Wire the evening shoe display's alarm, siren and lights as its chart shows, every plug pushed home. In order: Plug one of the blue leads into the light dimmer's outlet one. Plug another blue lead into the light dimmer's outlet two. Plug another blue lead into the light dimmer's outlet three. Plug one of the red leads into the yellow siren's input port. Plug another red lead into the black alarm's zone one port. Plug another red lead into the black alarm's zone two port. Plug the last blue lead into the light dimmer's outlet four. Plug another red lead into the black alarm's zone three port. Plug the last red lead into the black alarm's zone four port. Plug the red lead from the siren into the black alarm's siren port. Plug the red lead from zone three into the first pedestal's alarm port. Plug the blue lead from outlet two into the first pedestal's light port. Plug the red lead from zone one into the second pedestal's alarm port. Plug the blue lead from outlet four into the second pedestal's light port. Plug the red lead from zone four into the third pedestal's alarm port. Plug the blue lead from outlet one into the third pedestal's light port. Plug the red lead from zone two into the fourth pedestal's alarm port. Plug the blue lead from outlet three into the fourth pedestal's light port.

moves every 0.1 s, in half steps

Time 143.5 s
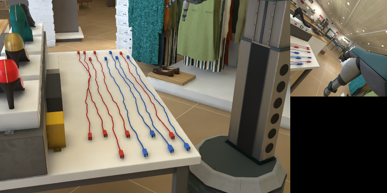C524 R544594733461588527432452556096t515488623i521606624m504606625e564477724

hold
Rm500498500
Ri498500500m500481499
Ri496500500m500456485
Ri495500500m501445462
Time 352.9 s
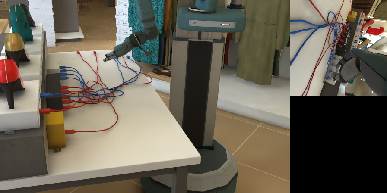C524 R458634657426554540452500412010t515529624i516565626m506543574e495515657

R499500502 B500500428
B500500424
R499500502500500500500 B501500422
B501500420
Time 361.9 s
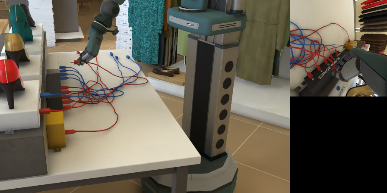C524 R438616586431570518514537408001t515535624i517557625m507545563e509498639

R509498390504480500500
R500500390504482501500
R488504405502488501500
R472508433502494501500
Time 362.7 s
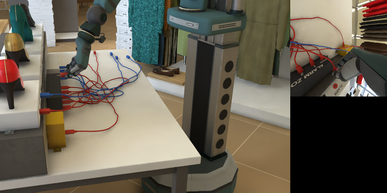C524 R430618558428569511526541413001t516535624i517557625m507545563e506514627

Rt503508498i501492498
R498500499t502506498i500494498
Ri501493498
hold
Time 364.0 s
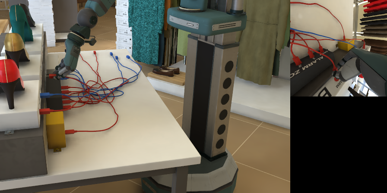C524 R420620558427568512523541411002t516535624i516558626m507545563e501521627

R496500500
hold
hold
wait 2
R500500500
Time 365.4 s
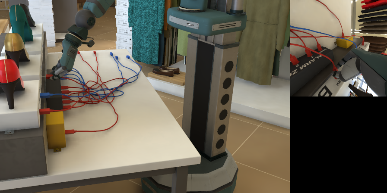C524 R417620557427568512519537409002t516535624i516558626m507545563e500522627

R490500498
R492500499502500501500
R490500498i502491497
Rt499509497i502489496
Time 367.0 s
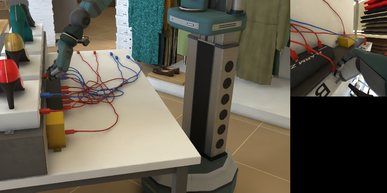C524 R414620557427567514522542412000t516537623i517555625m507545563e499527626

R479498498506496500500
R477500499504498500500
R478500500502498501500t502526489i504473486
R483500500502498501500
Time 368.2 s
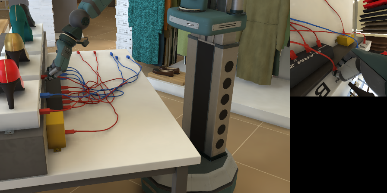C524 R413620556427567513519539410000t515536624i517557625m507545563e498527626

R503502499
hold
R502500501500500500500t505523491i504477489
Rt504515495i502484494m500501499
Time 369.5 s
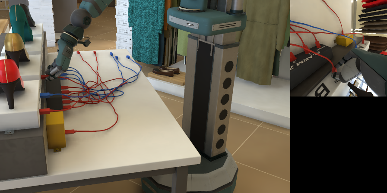C524 R415618556427567512519538409010t514529624i515564626m507544564e500524626

R542452519500498500500m500499507
R540456546498502499500m500500505
R533474580498508499500
R524490602496512499500m500500502
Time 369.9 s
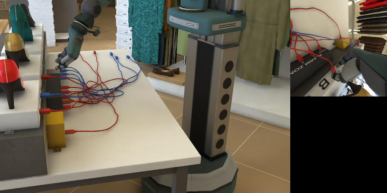C524 R423610566427567513518537409011t515529624i515565626m507544571e505508632

R520502609496516499500m500500502
R517510610496516499500m499500502
R517514610496518499500m499500502
R516516612496518499500
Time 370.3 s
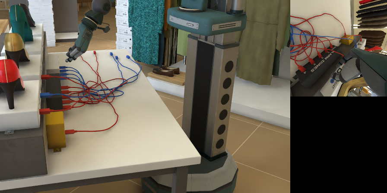C524 R428611589429568519507533406011t515529624i515565626m506543573e507498642

R514518611496518500500
R514520611496520500500
R514522611496522500500
R514522611496522500500
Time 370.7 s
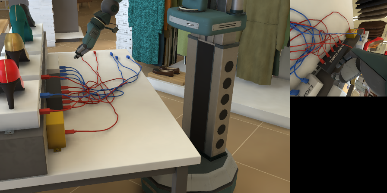C524 R432616613432569527492529405011t515529624i515565626m506543574e506493650

R515524609496522500500
R515522609496524500500
R514522611496524500500
R514522611495526502500
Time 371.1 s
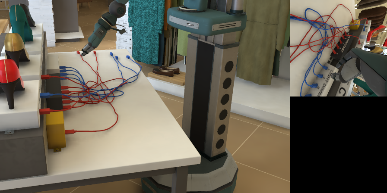C524 R436621636437570535476526406011t515529624i515565626m506543574e504492658

R516522612495528502500
R516522612495528502500
R514522611495528502500
R516524612497530503500
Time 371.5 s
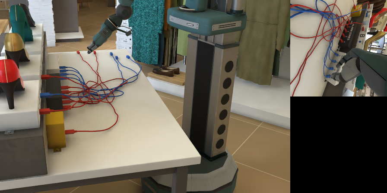C524 R440625659445571544456521412011t515529624i515565626m506543574e499494667

R516524612497530503500
R514522611497530503500
R516522612497532503500
R516522614497532503500
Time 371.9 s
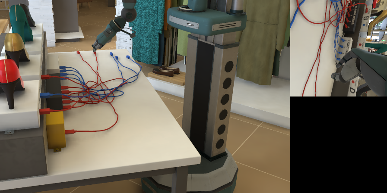C524 R444630683454571553437516424011t515529624i515565626m506543574e493498679

R516522614497532503500
R516522612497534503500
R518522612496534505500
R518522612498532506500
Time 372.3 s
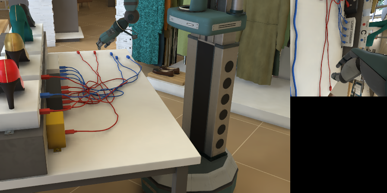C524 R448635706466572560420512441011t515529624i515565626m506543574e490503693

R516522612499532504500
R516526612499530504500
R517528610499530504500
R516530603499528504500
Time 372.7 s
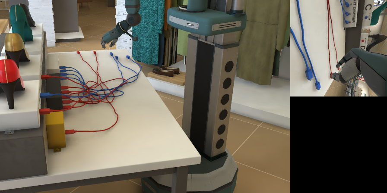C524 R452641730479573565408508461011t515529624i515565626m506543574e490509709

R515530583499522502500
R511528560500514500500
R506524539500510500500
R504518523
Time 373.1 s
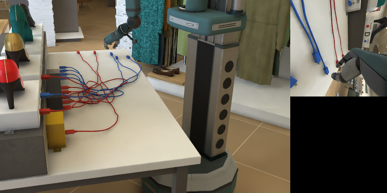C524 R455647743486573567404507473011t515529624i515565626m506543574e490515718

R504512512502502501500
R502506507502502501500
hold
hold
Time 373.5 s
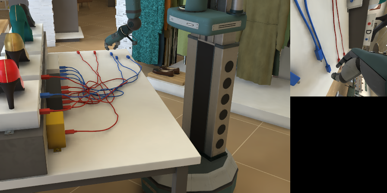C524 R455649745487573567404507474011t515529624i515565626m506543574e490517719

R500500500500500500500
hold
R501508498
R501524496502498501500
R500532496
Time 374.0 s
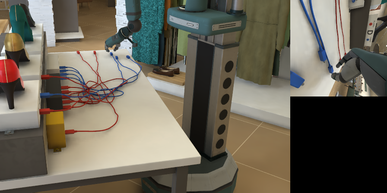C524 R455652745486572568404507473011t515529624i515565626m506543574e489520720

R499528497
R499520497
R501512498
R500506500
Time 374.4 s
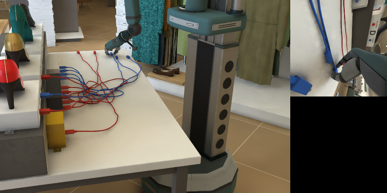C524 R455656745486572568404507473011t515529624i515565626m506543574e487525720

Ri500499500
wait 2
Rt501505500i501494500
hold
Rt501505500i501493500
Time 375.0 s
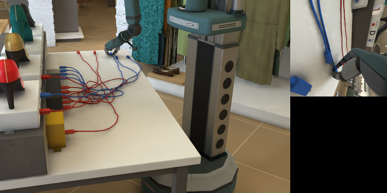C524 R455656744486572568404506473005t515533624i515562626m506543574e487525720

Rt500504500i501492499
Rt500504500i501492499
Rt500501500i501495499
Rt501508497i502490496m500500499
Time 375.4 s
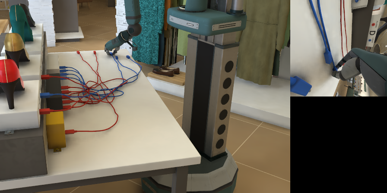C524 R455656744486572568404506473003t515534625i516559626m506543574e487525720

Rt501514495i503484494m501500497
R502492501t502518494i503482493
R502474501t502517494m500500497
R494452493501496498500t501512496i502488496m500500497
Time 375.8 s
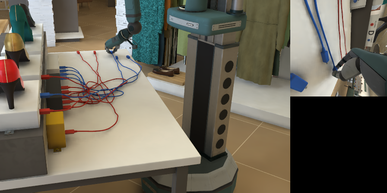C524 R455652744486572568404507473000t515535624i516557626m506543570e488522720

R485438477501490496500t500507498i501492498m500500497
R471434459501486496500m500500497
R459436441503480497500t501507498m500500497
R452440430504474495500m500500497
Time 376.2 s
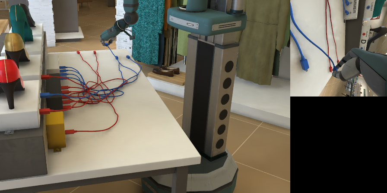C524 R448638734479571567409510461002t515534624i516558626m507544567e491509711

R448446424505472493500t502509498i502491497m500500497
R448452419505472493500t502511497i502489496m500500497
R450458414505472493500t501512496i502487495m500501498
R455462407505472493500t501511496i501489496m500501498
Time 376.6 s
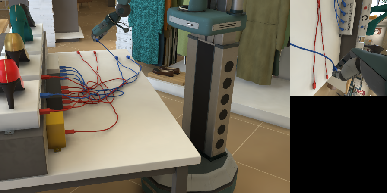C524 R437628717469570565420517443002t515535624i516557626m507544564e495499698

R461466403505470493500t501512496i502488496
R467470399507470494500t502514495i503486495
R473476395506468496500t502516495i503485494
R480480391507468494500t502517494i502483493
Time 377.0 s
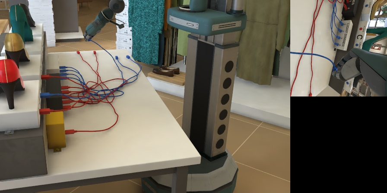C524 R429622695457568560436523427001t515535624i517557626m507545563e497494686

R489486391507468494500i502483493
R494490388506468496500
R496492389508468497500
R499494388509468495500
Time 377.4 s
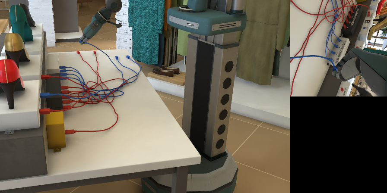C524 R428619672446566552456530416001t515535624i517557626m507545563e500492675

R501496389509468495500
R501496389508468497500
R502496387508468497500
R502496387508470497500
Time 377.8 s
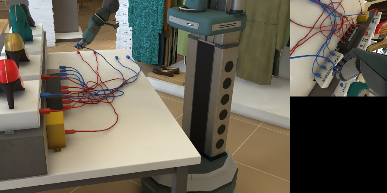C524 R427618648437565542478537410001t515535624i517557626m507545563e501492665

R501494389508470497500
R501494389507470498500
R503494389507472498500
R503494389507472498500
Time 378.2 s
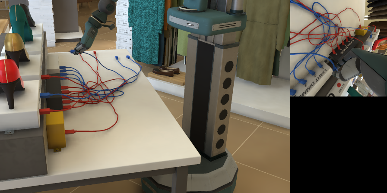C524 R427617625430564532498543410001t515535624i517557626m507545563e503494655

R501494389507472498500t503517494
R499494388507474498500
R498496390506476500500
R493498392504478500500
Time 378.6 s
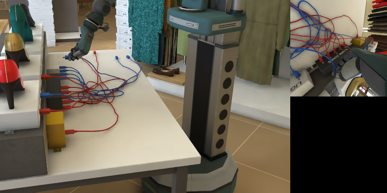C524 R426616601425563521516548414001t516535624i517557626m507545563e504498646

R486500393504480500500
R475502404504484500500
R465508430504490501500
R463510458502496501500
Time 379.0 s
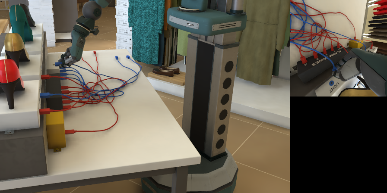C524 R419617583423562516524551417001t516535624i517557626m507545563e502507638

R468508479
R476506490
R486504497t503515495i501486495
R494502498t503510497i501491497
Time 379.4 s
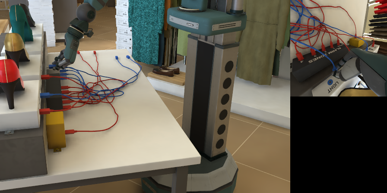C524 R414619581423562516524551417001t516535624i516557626m507545563e499512636

Rt503508498i501493498
R500500500t502508498
hold
hold
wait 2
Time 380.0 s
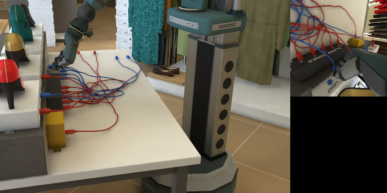C524 R414619581423562516524551417002t517535624i516558626m507545563e499512636

R493502512503500499500
R489506523504498500500
R488506525504498500500t500508497
R490504520504500500500
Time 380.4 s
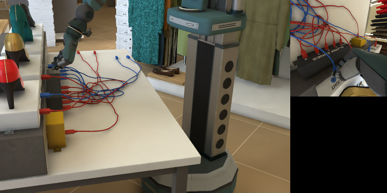C524 R412619585423561517524553419002t517535624i516558626m507545563e498513637

R493502512503500499500
R497502507
R499502504
hold
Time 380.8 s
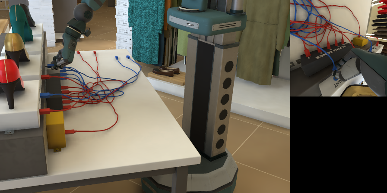C524 R412620587423562518525554420002t517535624i516558626m507545563e497513638

hold
R497500501
R494500500499500502500
R490500498
R488500497t499507498i501491497
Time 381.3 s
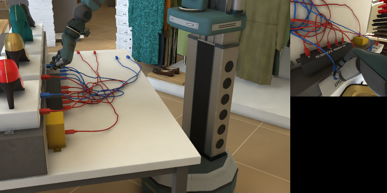C524 R410620586423561518524554420002t517535624i516558626m507545563e497514638

R491498496
R493498497
R492500499
R492500499
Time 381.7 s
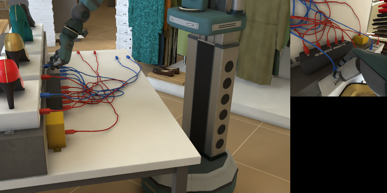C524 R408620586423561518524554420002t516535624i516558626m507545563e496515638

hold
R498498499500498500500t501510498i502490497
Rt501511497i502489496
R498500499500500500500t501513496i502487495
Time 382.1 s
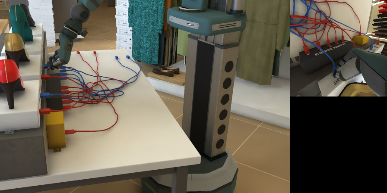C524 R408620586423561518524555420002t516535624i516558626m507545563e496515638

Rt501517494i503482493
R494500500503498499500t502526489i505474488m500500501
R489498500505496498500t503528487i506472486
R486498499507494498500t502528487i505471486
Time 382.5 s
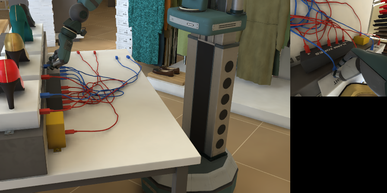C524 R408620586423561518526556421000t517536624i516557626m507545563e495516637

R482498497507494498500
R479498498504496500500m500500499
R479498498504496500500
R479498498
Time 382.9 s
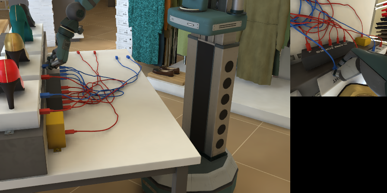C524 R406619585423562518530559425000t518537623i516558626m507545563e494518637

R483500500502498501500
R483498500502498501500
Rt500525489i506469485
R483500500497502503500
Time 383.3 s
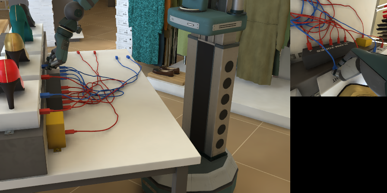C524 R405620585424562518532560427000t518538623i516559626m507545562e494519637

R486500499491506505500
R492500499491508505500
R497500501492506503500
R502500501492506503500
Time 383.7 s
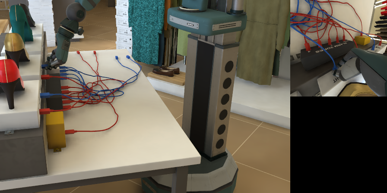C524 R406620586423561518527557423000t517537623i516558626m507545562e495517637

R504502500492506503500t502526488
R503500499495504502500
R503500499t503521492i505476490
Rt502513496i503483494m500501499
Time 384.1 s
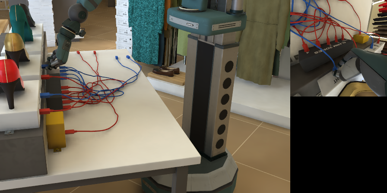C524 R406620585423561518524555420000t516536624i516558626m507545562e495516637

Rt502512496i502485495m500501500
Rt502510497i502489496
R498500499t501504499i501496499m500499500
Rt500499500i500501500m500499500
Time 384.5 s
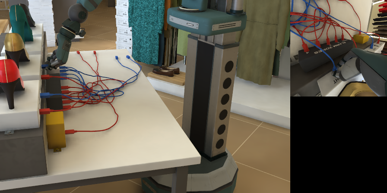C524 R406620585423561518524555420002t516534624i516558626m507545562e495517637

R498500499t500498500i500503500
R501498498t500496499i499505499
R514486497500498500500t500494500i499508499m500498503
R530472499t499494500i499505500m500499507
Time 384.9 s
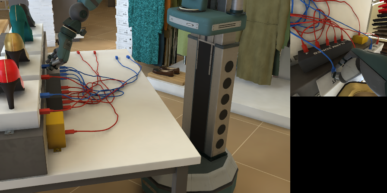C524 R408618585423561518525555420010t516529624i515565625m507543564e496515637

R541458512t500498500i500502500m500499505
R541452531498504499500t499500500i500499500m499500508
R530464566494512500500
R518482595494520500500
